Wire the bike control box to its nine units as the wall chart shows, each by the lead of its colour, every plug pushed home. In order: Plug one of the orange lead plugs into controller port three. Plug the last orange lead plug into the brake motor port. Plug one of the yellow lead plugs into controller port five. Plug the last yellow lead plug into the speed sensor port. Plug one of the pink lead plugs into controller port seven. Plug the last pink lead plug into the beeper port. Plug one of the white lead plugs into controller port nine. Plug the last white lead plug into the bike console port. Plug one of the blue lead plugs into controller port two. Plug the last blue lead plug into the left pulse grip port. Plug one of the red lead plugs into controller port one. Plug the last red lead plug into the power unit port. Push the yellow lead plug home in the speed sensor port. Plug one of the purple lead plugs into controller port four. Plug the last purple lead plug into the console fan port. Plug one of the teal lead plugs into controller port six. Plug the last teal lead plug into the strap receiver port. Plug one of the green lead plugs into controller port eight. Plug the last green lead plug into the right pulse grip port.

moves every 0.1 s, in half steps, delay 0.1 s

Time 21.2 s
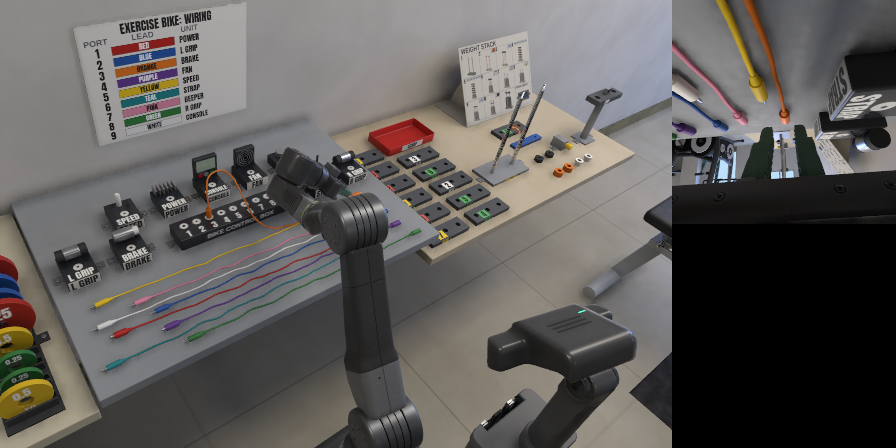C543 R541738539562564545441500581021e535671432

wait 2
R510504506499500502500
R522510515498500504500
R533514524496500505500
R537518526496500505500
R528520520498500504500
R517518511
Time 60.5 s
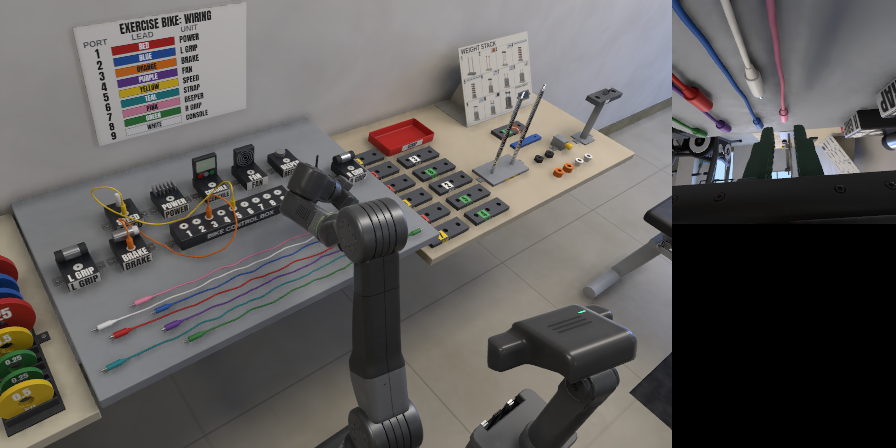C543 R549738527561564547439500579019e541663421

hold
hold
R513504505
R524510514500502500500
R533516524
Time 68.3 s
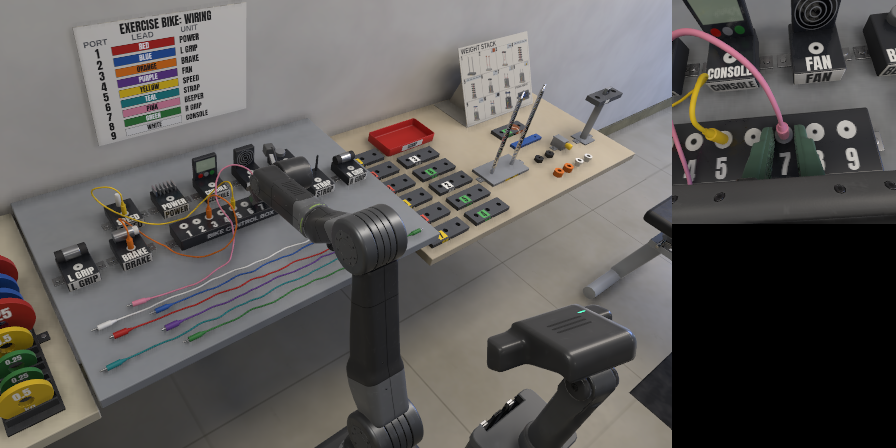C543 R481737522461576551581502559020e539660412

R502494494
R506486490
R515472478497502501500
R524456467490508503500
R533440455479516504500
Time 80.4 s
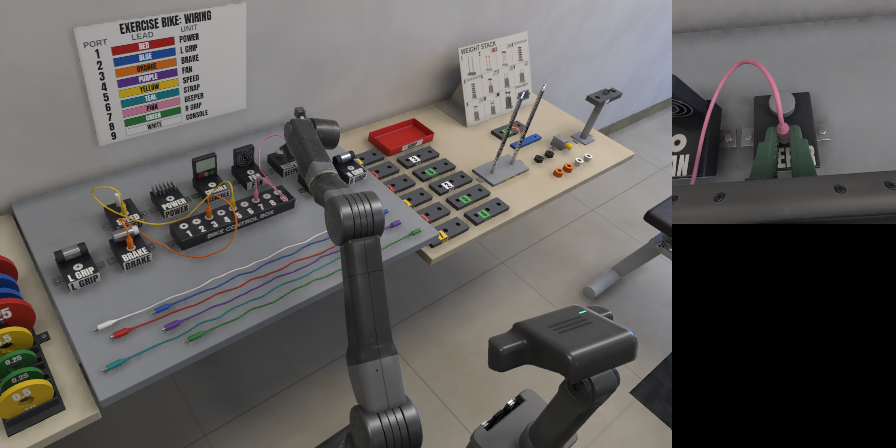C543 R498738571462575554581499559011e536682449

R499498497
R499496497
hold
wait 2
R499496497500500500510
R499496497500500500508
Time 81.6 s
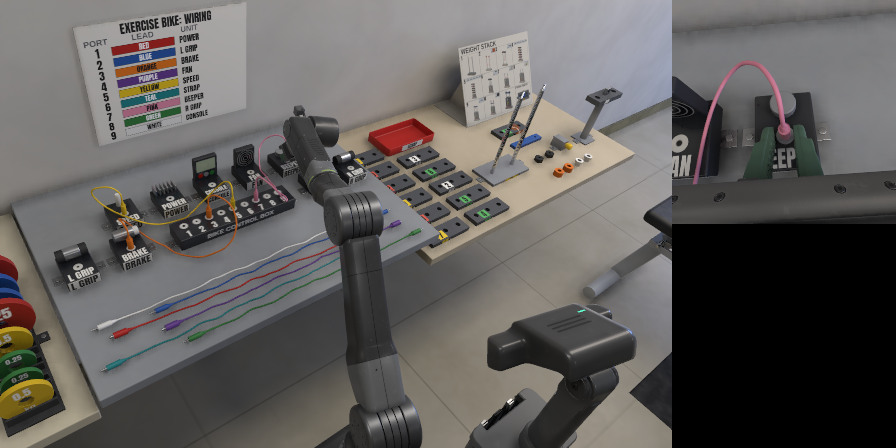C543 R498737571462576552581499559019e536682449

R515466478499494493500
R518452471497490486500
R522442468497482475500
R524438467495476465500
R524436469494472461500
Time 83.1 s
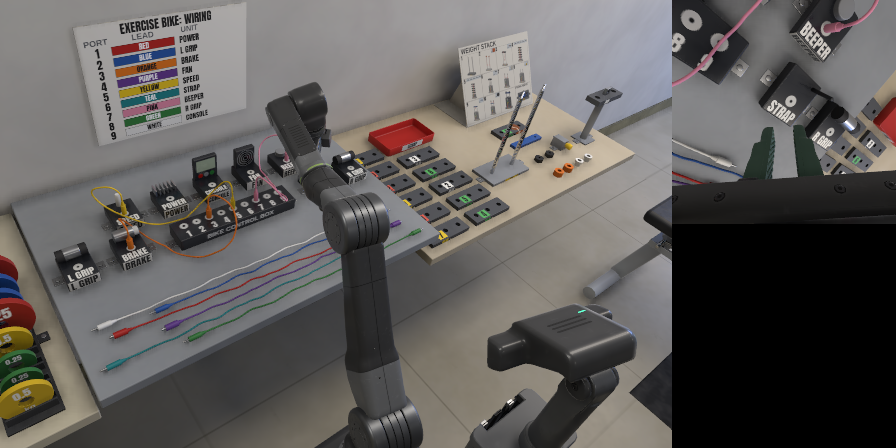C543 R519717538517593533507466594019e535670431

R531524435493470458500
R529532440493472458500
R526540446493472458500
R526544452493472458500
R525546454493472458500
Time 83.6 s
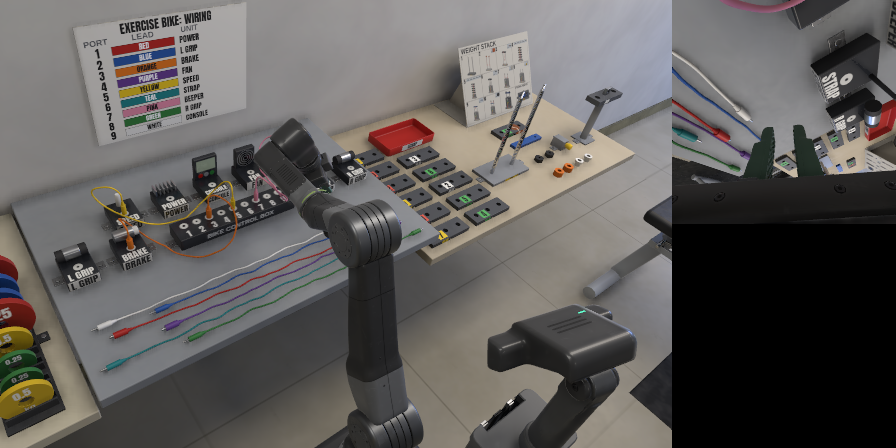C543 R527725522543582536468476592019e538662417

R522548457494472461500
R520544461495474465500
R515532469496482472500
R511520479497488481500
R506508490
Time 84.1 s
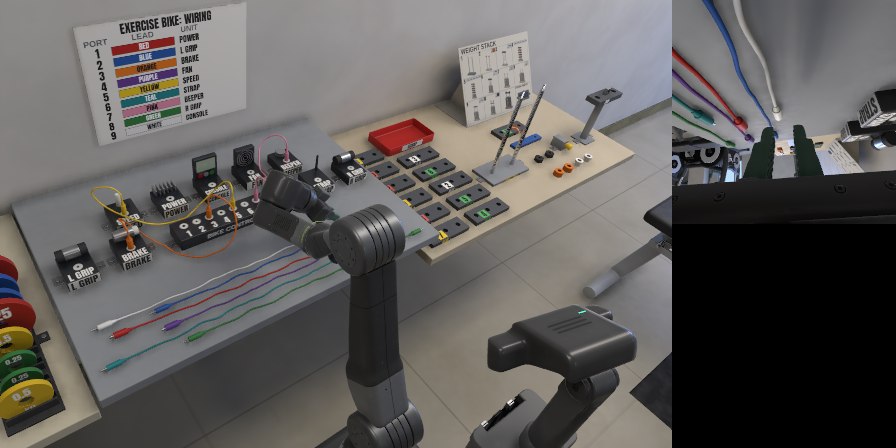C543 R533738511560565546441498581019e538660412

hold
R501500498500500500500
hold
R503500499
R512504507500502500500
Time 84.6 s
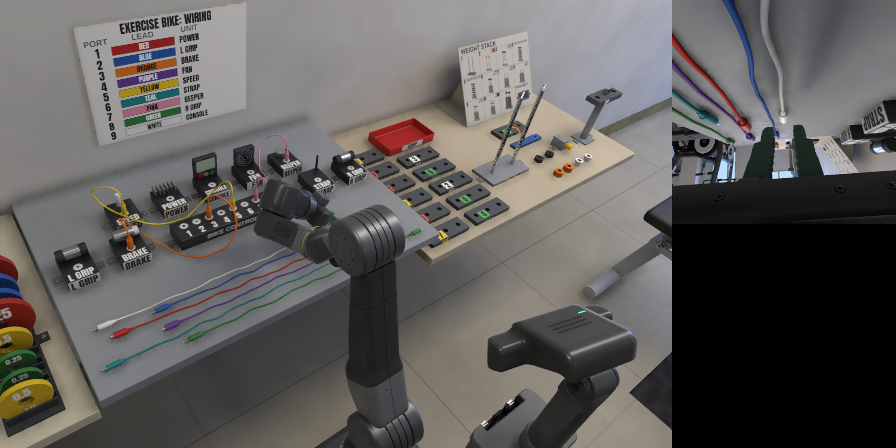C543 R534739510561564547439500580019e538660412

R524510516
R533516524500502500500
R538520529500504500500
R530522523
R516520513
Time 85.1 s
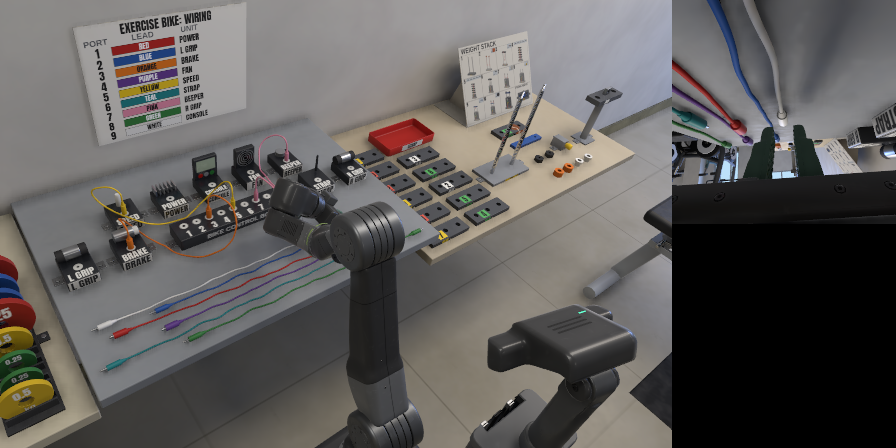C543 R540742515562564545441500581019e538662416

R507514505
R502508501
R501504498
R501502498
hold
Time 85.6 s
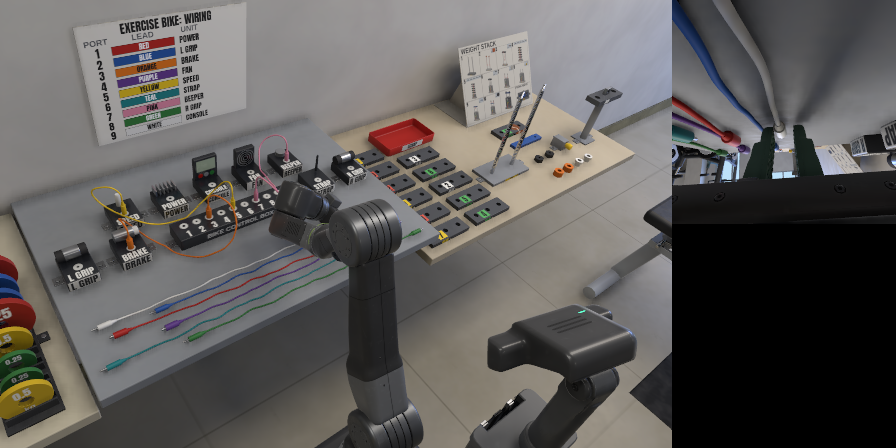C543 R543746517562564545442500581019e538663419

R501500498
R501500498500500500481
R501498498
hold
hold
hold
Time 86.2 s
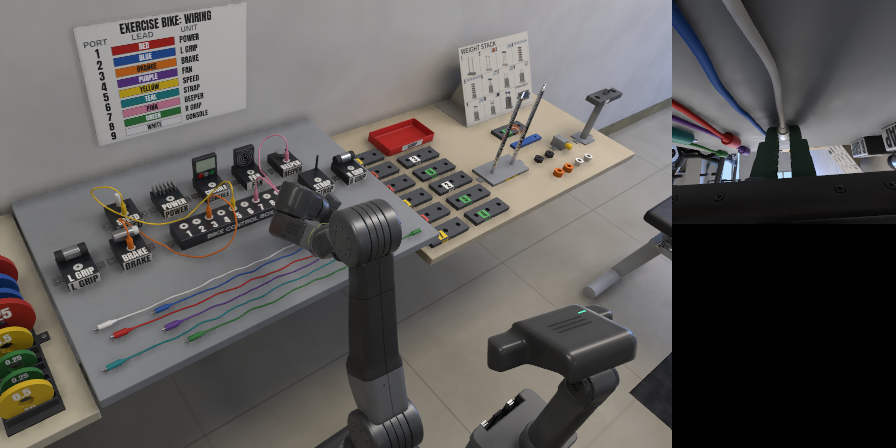C543 R543746518562564545442500581010e538663419

hold
R499492497501500503500
R496484498502504505500
R491472501503510514500
R486462503503516525500
R481456505505524535500
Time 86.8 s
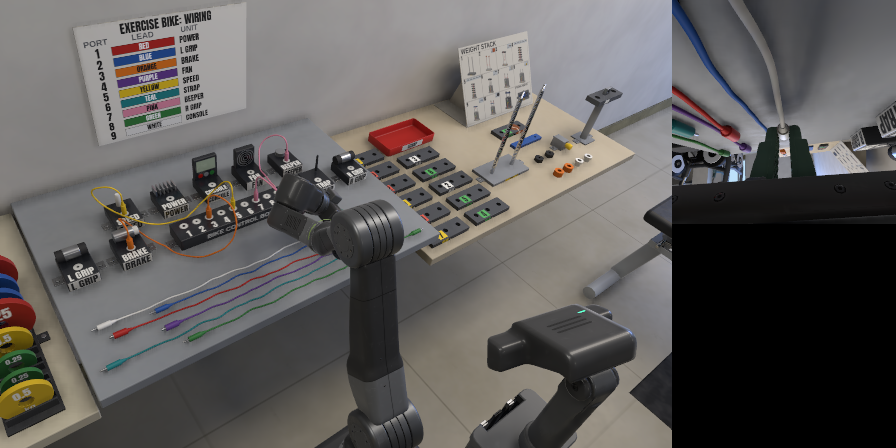C543 R541742518559568543446494584010e539663418

R475454507508528540500
R474452506507530542500
R474452506507530542500
R471452508507530542500
R467452506507530542500
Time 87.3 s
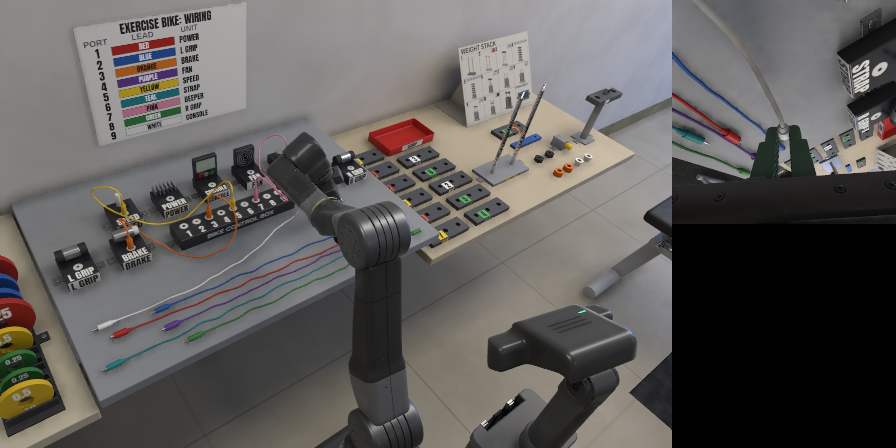C543 R534729520540585534478473594010e541661416

R462452504507528542500
R456452502507528542500
R451452497507530542500
R448452496507530542500
R448450496507528542500
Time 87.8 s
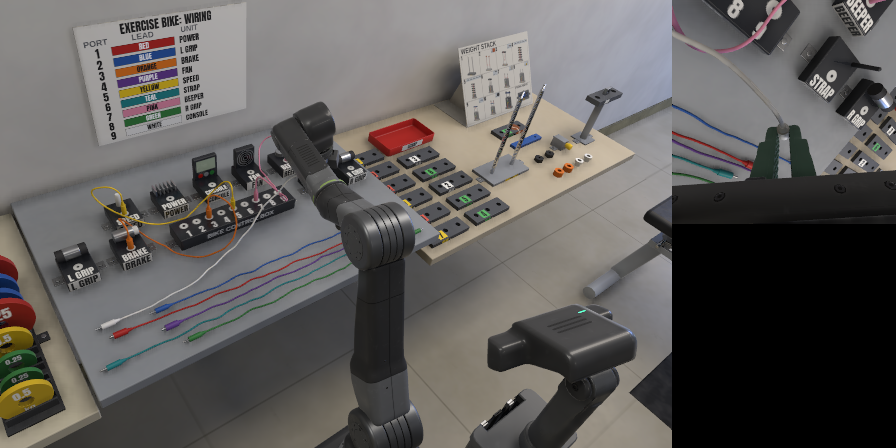C543 R520715521510594532521466592010e543660414

R447452498507528542500
R448464500507528542500
R451480504507528542500
R459510511507528542500
R465540518507528542500
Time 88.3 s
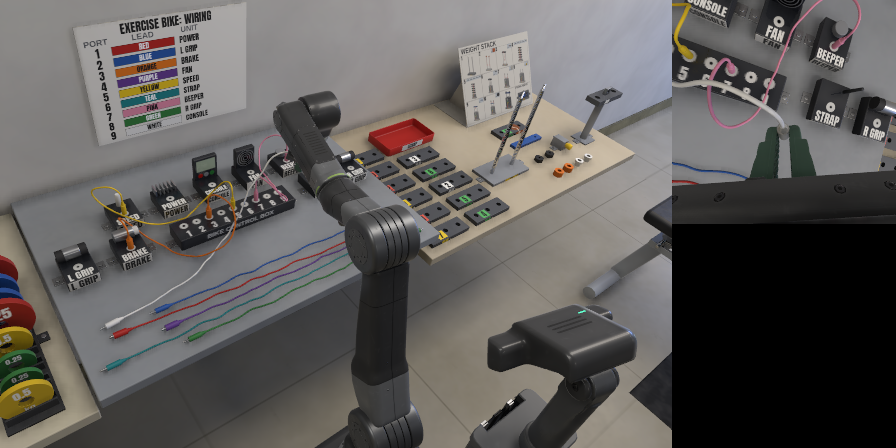C543 R506709522482590539557477579010e545659411

R467560523509530542500
R468566526508528540500
R470564525507524535500
R476558522506520528500
R482544518504512517500
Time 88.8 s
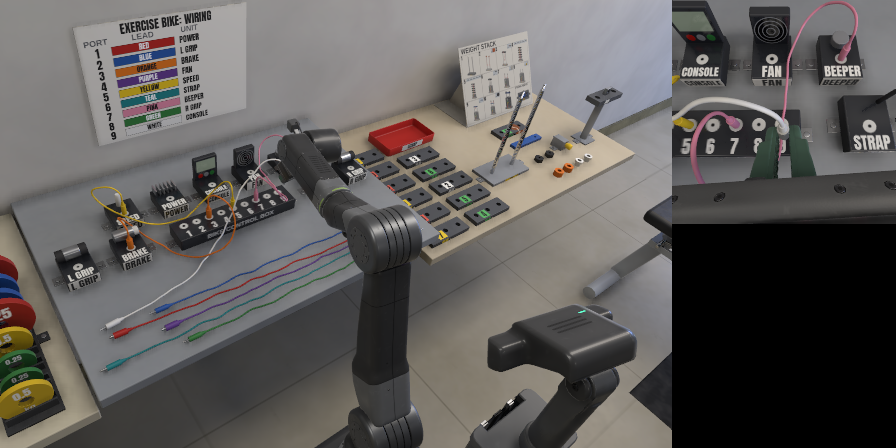C543 R497726529464578551579497561010e545659413

R487532516
R491522511
R495512507500500500500
R497502501
hold
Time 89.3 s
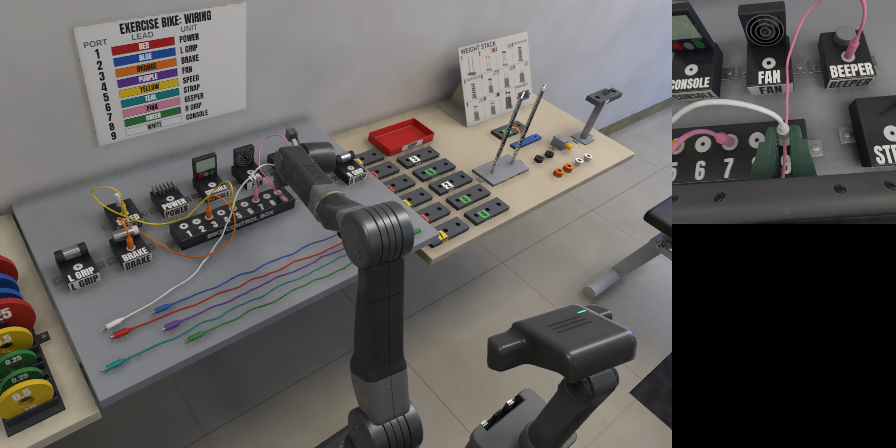C543 R495731533462577552580499559011e543661416

hold
hold
R497504497
R494506493
R502506496
R512506503
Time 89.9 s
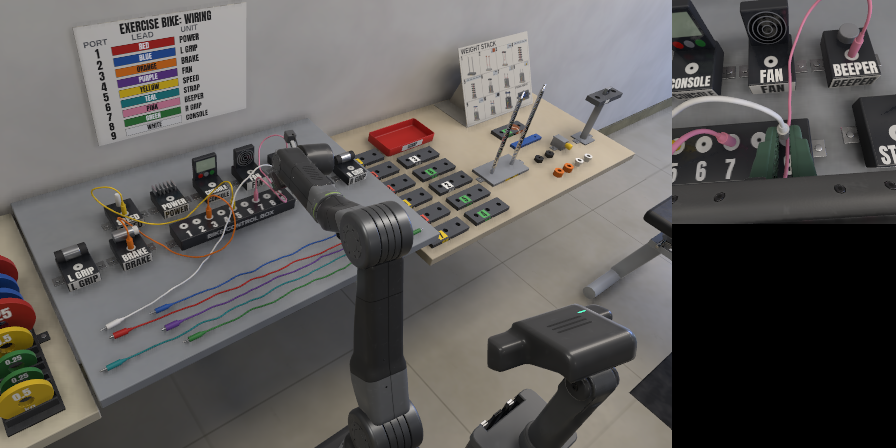C543 R494733532463577552580499559011e542661416

R520504510
R523500512
R511496505
R494494493
R483490489
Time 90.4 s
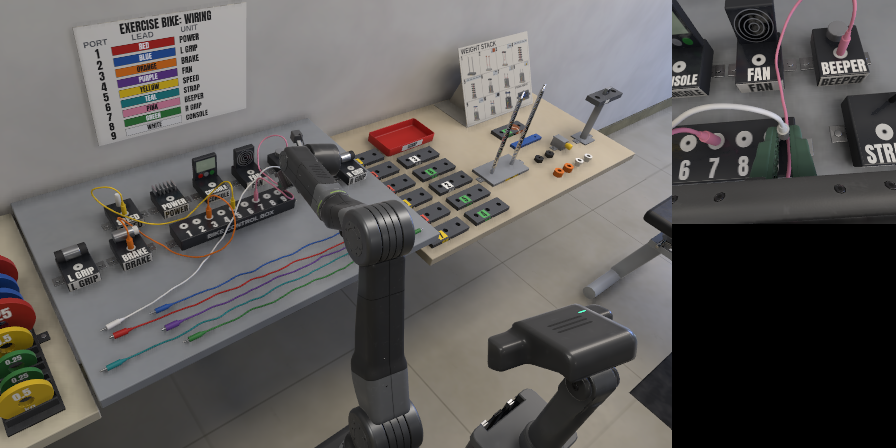C543 R497733534462577552580499560011e543661418

R483488489
R490490492
hold
hold
hold
R501504498
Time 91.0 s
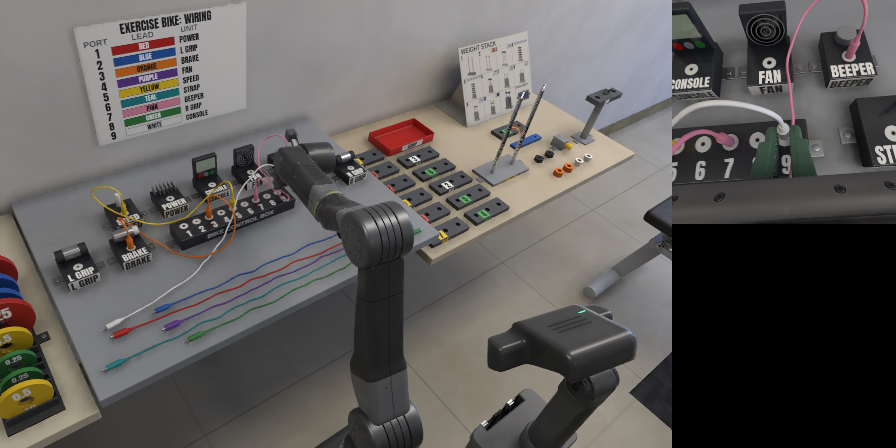C543 R495732533463577552580499559011e542661416

R501508498
R501512498
R501512498
R501512498
R501510498
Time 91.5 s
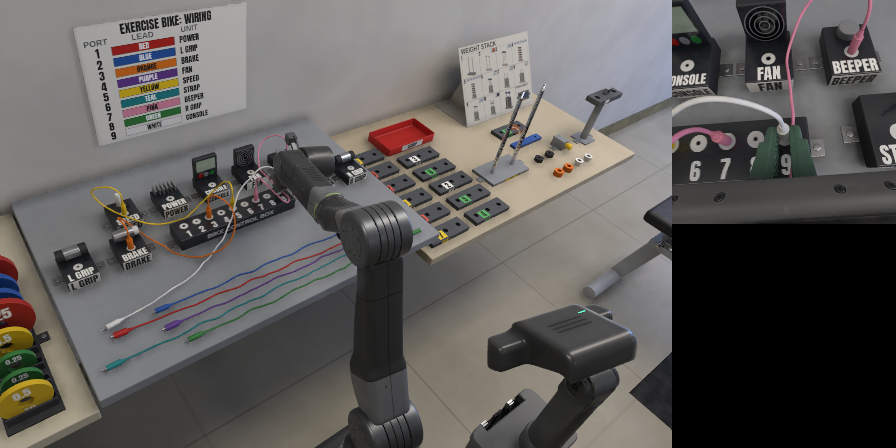C543 R495734533462577552580499559011e542661417

R501508498
hold
hold
R501502498500500500500
hold
R501504498
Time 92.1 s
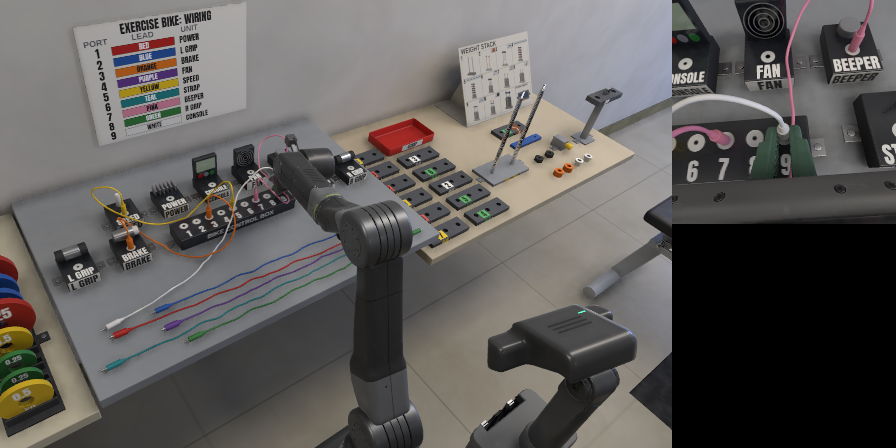C543 R495735533462576552580499559011e542661417

R501510498
R501516498
R501522498
R501524498
R501524498
